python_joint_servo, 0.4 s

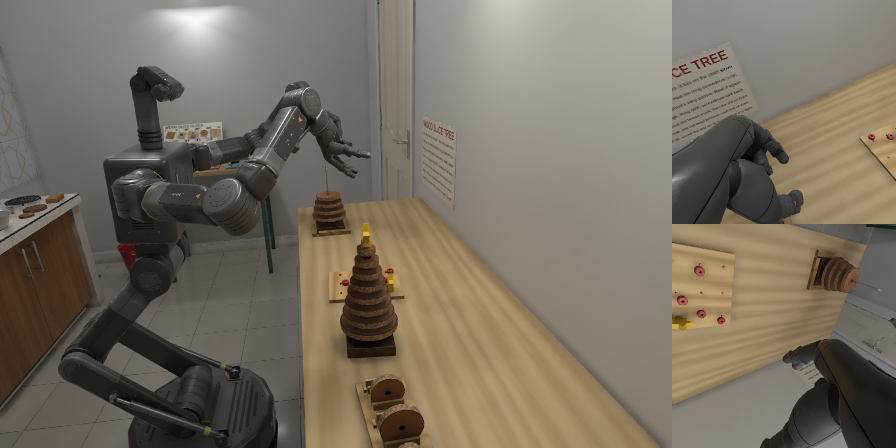R joints 94 39 -52 90 79 -87 -90, 597 -191 373, 86 -12 -50, -22 80 -57, 96, tips 15 -12 123, 23 106 124, 6 107 125, -10 40 66, -21 40 59. L joints 90 45 -47 90 80 -88 44, 551 199 364, -3 -40 -92, -100 9 0, 20, tips 15 -23 124, 15 -71 126, 7 -43 74, -10 -40 66, -21 -39 59. Torso joints 264. Base. Camera 456 -1291 628, 6 93 -35, 99 -9 -6
right.servo_j([1.632, 0.673, -0.901, 1.573, 1.372, -1.525, -1.564])
right.gripper.move(0.096)
right.move_thumb(0.015, -0.012, 0.123)
right.move_index(0.023, 0.106, 0.124)
right.move_middle(0.006, 0.107, 0.125)
right.move_ring(-0.010, 0.040, 0.066)
right.move_little(-0.021, 0.040, 0.059)
left.servo_j([1.575, 0.782, -0.818, 1.577, 1.395, -1.535, 0.767])
left.gripper.move(0.020)
left.move_thumb(0.015, -0.023, 0.124)
left.move_index(0.015, -0.071, 0.126)
left.move_middle(0.007, -0.043, 0.074)
left.move_ring(-0.010, -0.040, 0.066)
left.move_little(-0.021, -0.039, 0.059)
torso.move(0.264)
base.move(0.000, 0.000, 0.000)

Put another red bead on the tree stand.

right.servo_j([1.633, 0.671, -0.902, 1.573, 1.371, -1.526, -1.562])
right.move_index(0.023, 0.106, 0.125)
right.move_middle(0.006, 0.106, 0.125)
left.servo_j([1.574, 0.785, -0.817, 1.578, 1.396, -1.535, 0.766])
left.move_ring(-0.010, -0.040, 0.065)
left.move_little(-0.022, -0.039, 0.059)
base.move(0.019, -0.117, 0.000)
